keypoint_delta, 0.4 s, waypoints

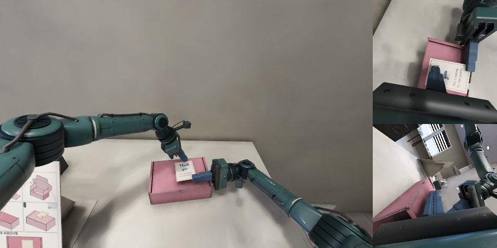R 34 481 366, -98 0 -19, -4 -98 20, 0. L -8 465 452, 45 89 5, 12 -1 -99, 0. Base. Camera 1360, 0 55 84, 100 0 0

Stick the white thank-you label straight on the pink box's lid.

R499504499501499500501499500 L501506500501500495499500504 B500500500
